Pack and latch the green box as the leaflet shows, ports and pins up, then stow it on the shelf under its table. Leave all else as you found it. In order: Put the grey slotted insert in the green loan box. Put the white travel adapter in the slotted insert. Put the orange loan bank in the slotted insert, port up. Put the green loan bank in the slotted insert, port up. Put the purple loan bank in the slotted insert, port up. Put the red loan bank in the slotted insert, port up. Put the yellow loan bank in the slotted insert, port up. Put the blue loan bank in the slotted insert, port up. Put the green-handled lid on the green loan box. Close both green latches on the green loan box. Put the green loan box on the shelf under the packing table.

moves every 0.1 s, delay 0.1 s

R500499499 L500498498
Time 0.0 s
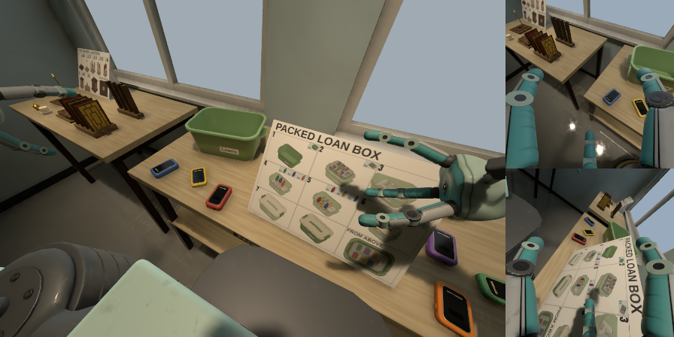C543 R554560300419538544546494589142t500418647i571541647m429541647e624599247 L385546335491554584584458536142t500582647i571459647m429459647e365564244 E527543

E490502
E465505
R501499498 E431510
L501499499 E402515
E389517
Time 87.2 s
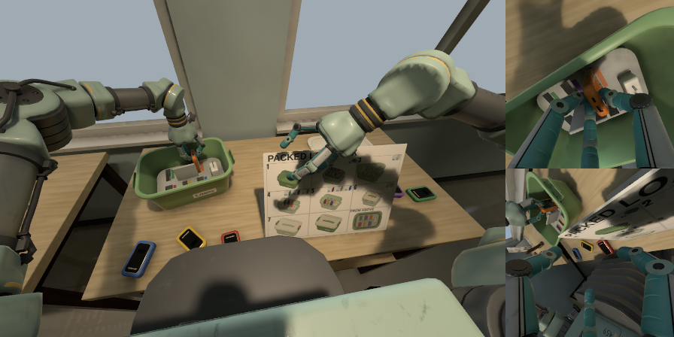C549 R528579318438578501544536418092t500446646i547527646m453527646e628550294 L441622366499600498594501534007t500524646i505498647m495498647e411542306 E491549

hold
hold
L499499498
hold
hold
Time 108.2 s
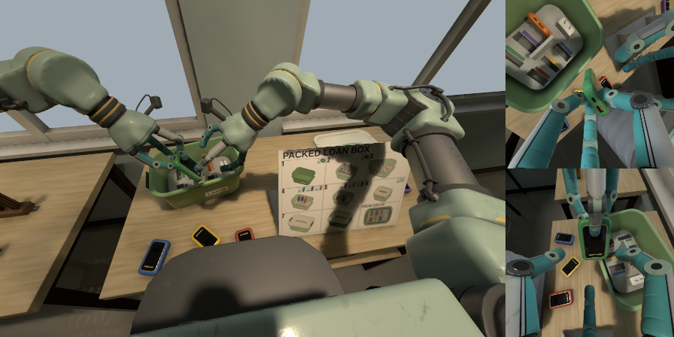C549 R476581325431572490530541586082t500450646i544526646m460523646e587550326 L450584326546589505587454516007t500524645i505498647m495498647e374534273 E491549

R580489514482521489500 L454501560494489526500e544470537
R583494514482521489500m499501500 L454502560495489527500
R584496514483521489500 L457508557496489525500
R584498514484522489500 L462518550497490523500
R583498515485523489500 L472534534498493516500
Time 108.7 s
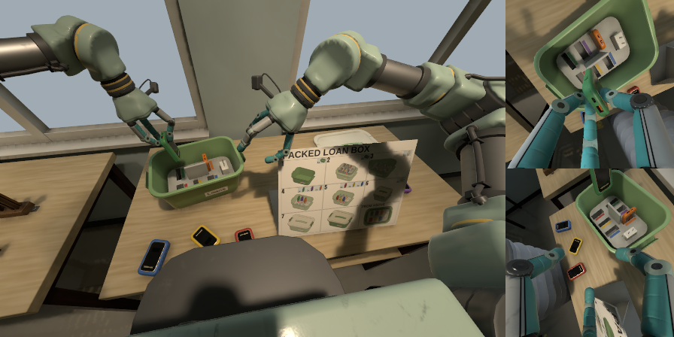C549 R503576330438578491555552565086t500449646i544526646m456525647e607544314 L433585346518598501594482530007t500524645i505498647m495498647e389524286 E491549

R583498515485523490500 L484548518
R583498514485523489500 L492558507501499505500
R583498514486523489500 L497559501
R583498514487524489500 L499544499501500501500
R583498515487525489500 L500525498
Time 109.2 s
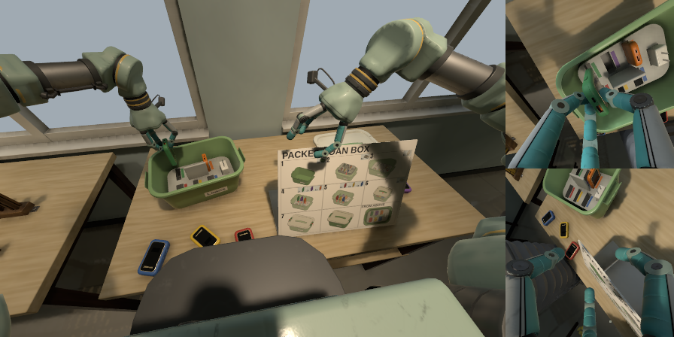C549 R539576337447585492580552530086t500449646i544526646m456525646e623543299 L424603358500600499593500537007t500524645i505498647m495498647e395531294 E491549

R583499515488525489500e517493475
R583499515488525489500
R583499515489525489500
R583498515490526489500
R583498516490526489500
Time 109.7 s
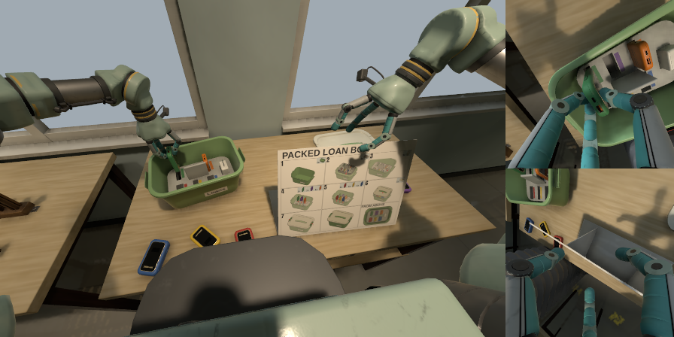C549 R571576344457590493590543493086t500449646i544526646m456525646e631541289 L424610358500600500593500537007t500524645i505498647m495498647e394535295 E491549

R583498516491526489500
R583499516491526489500
R583499515492526489500
R583499515493527489500
R583498515493527489500
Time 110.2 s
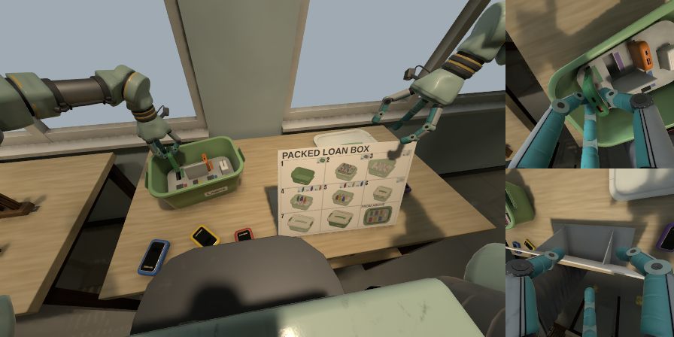C549 R604576351466594495586528457086t500449646i544526646m456525646e632539286 L424610358500600500593500537007t500524645i505498647m495498647e394535295 E491549

R581501515494527489500
R578504514494528489500
R572516513495530488500
R566529512495532487500
R554547509496534487500
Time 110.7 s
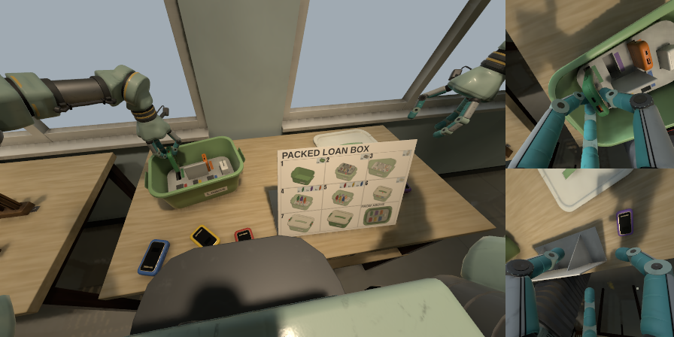C549 R635578357476597497566514426086t500449646i544526646m456525646e626535293 L424610358500600500593500537007t500524645i505498647m495498647e394535295 E491549

R540562507496534487500
R525574503497533488500
R513580501498531489500
R504582499499529490500
R499580499501527491500
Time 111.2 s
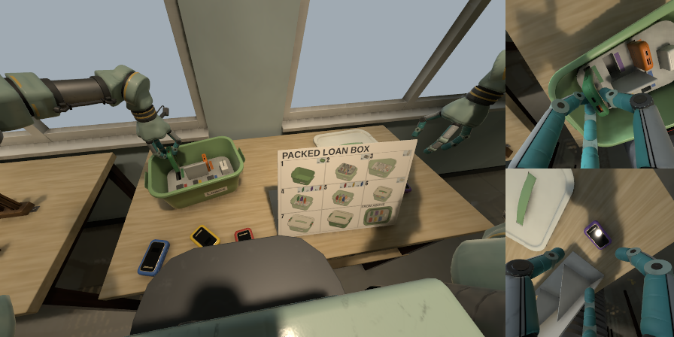C549 R651598360489599498533502406086t500449646i544526646m456525646e625546297 L424610357500600500593500537007t500524645i505498647m495498647e394535295 E491549

R498575499501522493500
R498568499502516495500
R498550499501510497500
R498530498
hold
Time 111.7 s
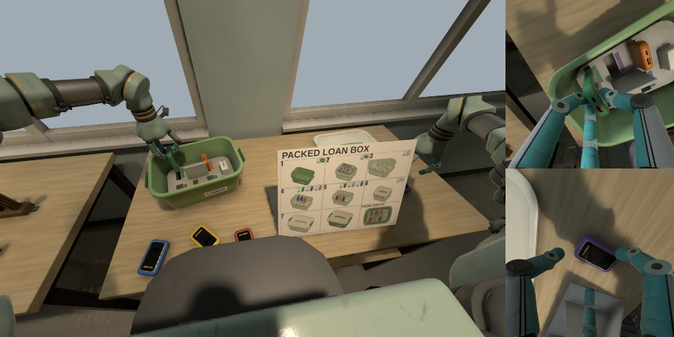C549 R652631360499600499502500400086t500449646i544526646m456525646e627560295 L424610358500600500593500537007t500524645i505498647m495498647e394535295 E491549

hold
hold
hold
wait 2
L499499499
R497497498 L498499498
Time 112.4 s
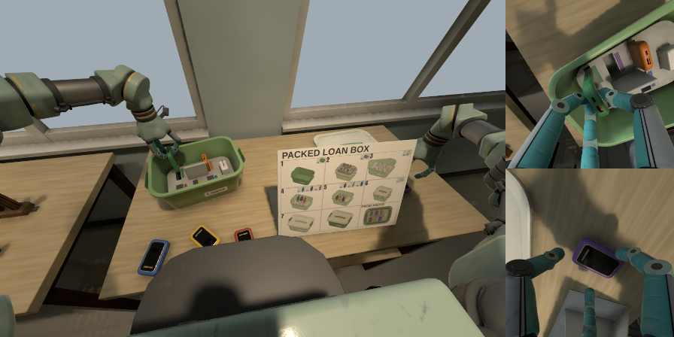C549 R652634360500600500500500400086t500449646i544526646m456525646e627562295 L424610358500600500593500537007t500524645i505498647m495498647e394535295 E491549

L497500498
hold
R498497498
hold
hold
L499503497500500501500
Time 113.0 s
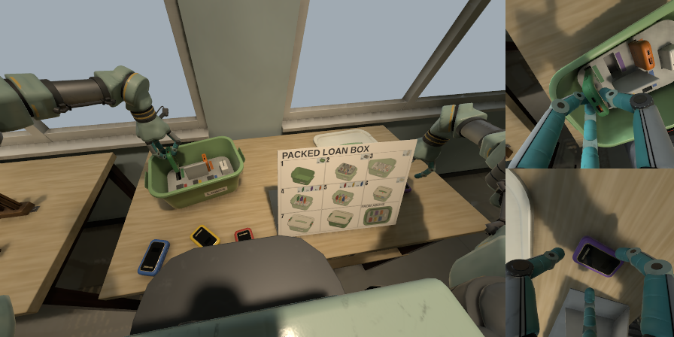C549 R651634360500600500500500400086t500449646i544526646m456525646e628562294 L423610357500600500593500537007t500524645i505498647m495498647e394535295 E491549

L498508495
L498512494
L498514495500500501500
L498514496
L499516498
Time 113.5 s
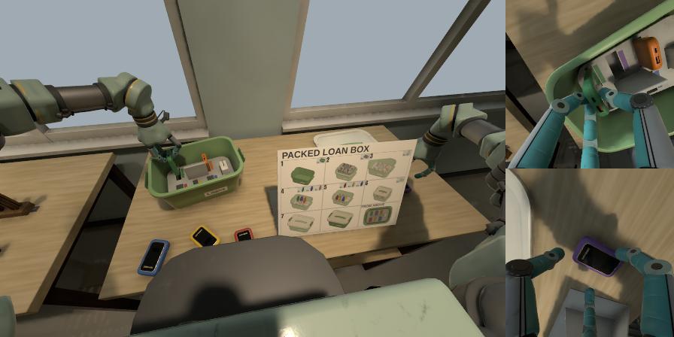C549 R651634360500600500500500400086t500449646i544526646m456525646e628562294 L423614356499600500593501537007t500524645i505498647m495498647e393537295 E491549

L499518498
L500521499
L500524499
L500524498
L499517499
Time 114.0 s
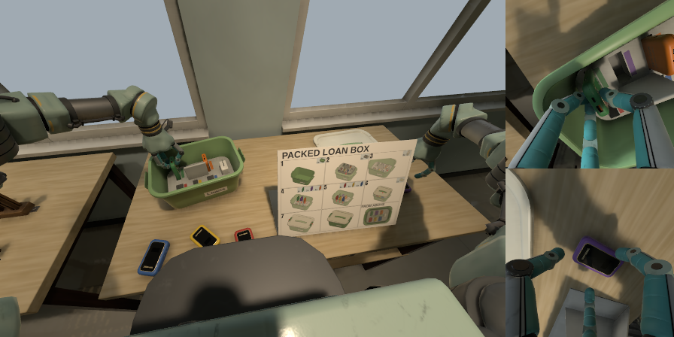C549 R651634360500600500500500400086t500449646i544526646m456525646e628562294 L423623356499600499593502537007t500524645i505498647m495498647e393542296 E491549

L499509498
hold
hold
hold
L499499499t500496497i483509487m517508488
Lt500514500i504497500m497497500
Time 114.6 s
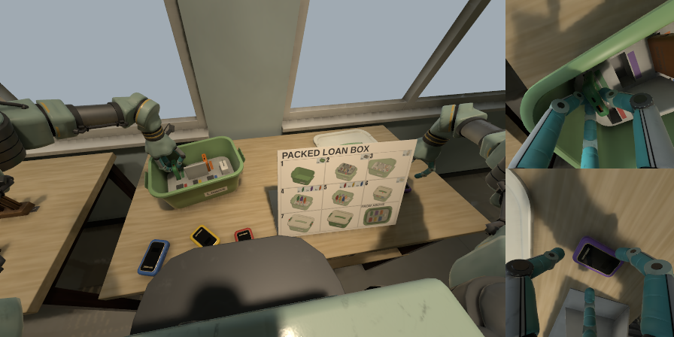C549 R651634360500600500500500400086t500449646i544526646m456525646e628562294 L423626356499600499593502537007t500524645i505498647m495498647e393544296 E491549

Lt500513499
Lt500513498
L500499498t500508500
Lt500502502m499499500
hold
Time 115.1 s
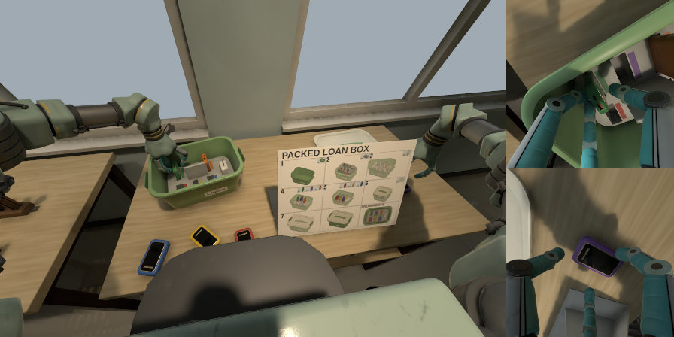C549 R651634360500600500500500400086t500449646i544526646m456525646e628562294 L423626356499600499593501537023t500540644i508496647m492496647e393544296 E491549

Lt500498502
hold
Lt500499500
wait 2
R499510496 L498481499
R499521494501499500500 L498462498
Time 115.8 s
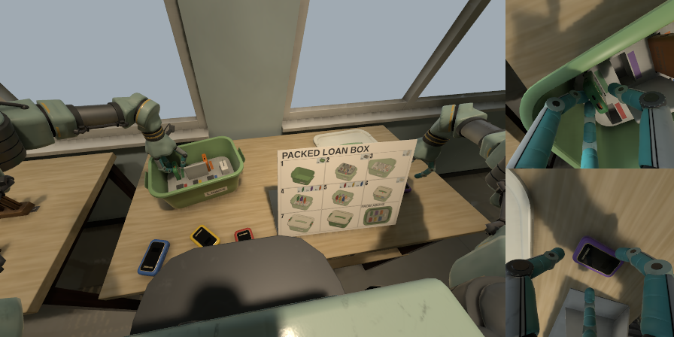C549 R651634360500600500500500400086t500449646i544526646m456525646e628562294 L423626356499600499593501537023t500539646i509495647m491495647e393545296 E491549

R500529494 L499440499
R500529495 L500432498
R499523497500500500500 L501445498
R498517498 L500467498
hold
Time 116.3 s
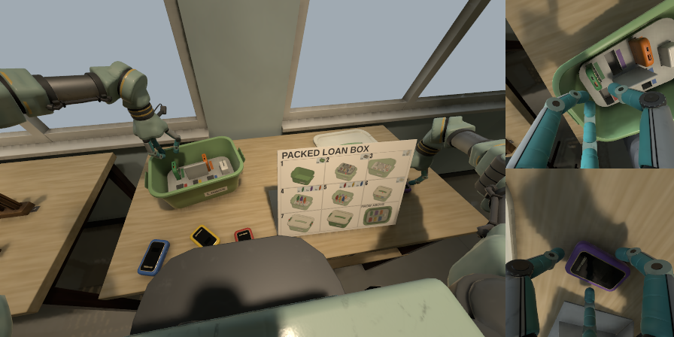C549 R652644359500600500501500400086t500449646i544526646m456525646e627566295 L423608356499600500593501537023t500539646i509495647m491495647e393533294 E491549

hold
R499500499
hold
hold
R499498498
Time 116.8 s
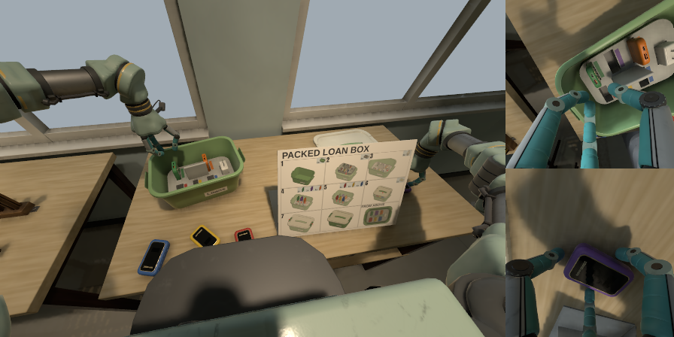C549 R652647359500600500500500400086t500449646i544526646m456525646e626568296 L423604356499600499593501537023t500539646i509495647m491495647e394532293 E491549

Rt500504500i496498500m504498500
Rt500505500i495497500
Rt500505500m504498500
Rt500505500i496497500m504497500
Rt500505500i496497500m504497500
Rt500505500i496498500m504498500
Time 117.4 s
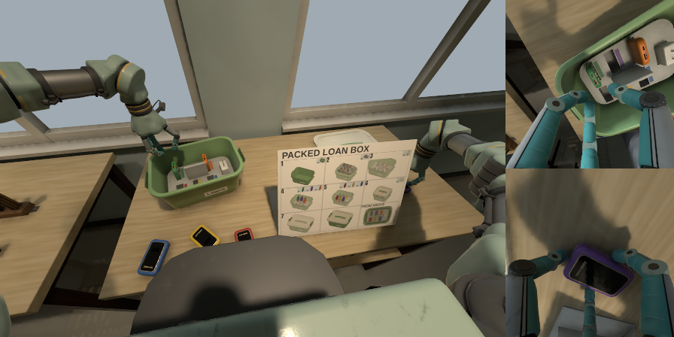C549 R652647359500600500500500400075t500455647i539523646m460523647e626568296 L423604356499600499593501537023t500539646i509495647m491495647e394532293 E491549

Rt500505500i500501500m504498500
Rt500499500i501501500m504498500
Rt500501500i499500500m501500500
Rt500507498i490494498m508495498
Rt500515496i481489495m517490495
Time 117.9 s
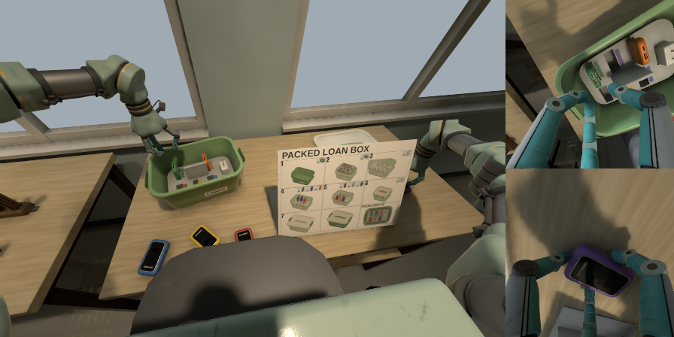C549 R652647359500600500500500400068t500459647i538522646m464521647e626568296 L423604356499600499593501537023t500539646i509495647m491495647e394532293 E491549

Rt500519495i476486493m523487492
hold
Rt500516496m523489493
Rt500515496
Ri477489494
Ri477489493
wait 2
R499490498
R499480498i477490493m523490493
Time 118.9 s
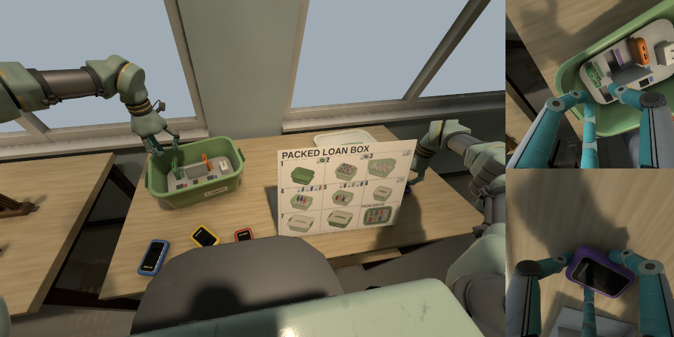C549 R652647359500600500500500400062t500464646i536520646m466518646e626568296 L423604356499600499593501537023t500539646i509495647m491495647e393532293 E491549

R499462497
R499446494501500501500
R501433488502500503500
R502426480503500505500i476489493m524491492
R504424473504500508500
